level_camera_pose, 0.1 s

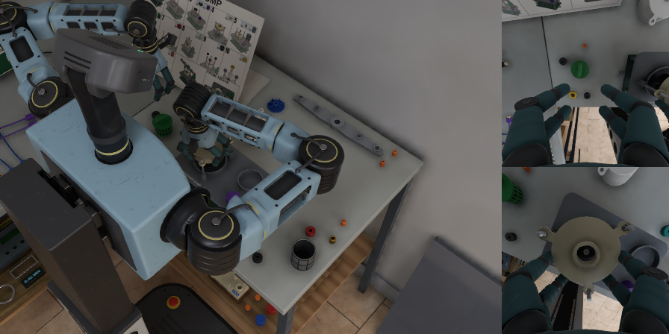R -119 1084 838, 4 99 14, 96 0 -28, 83, tips 18 -49 131, 19 51 131, -19 32 131, -19 -33 132. L -255 1028 1014, 0 100 0, 73 0 -69, 42, tips 18 29 131, 19 -29 131, -19 -29 131, -19 29 131. Base. Camera 1230, 0 81 59, 100 0 0
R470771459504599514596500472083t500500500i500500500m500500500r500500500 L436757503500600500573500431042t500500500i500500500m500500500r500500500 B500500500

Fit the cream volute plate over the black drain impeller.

R470773459504599514596500472069t500511500i500483500m500499500r500501499 Lr500500501
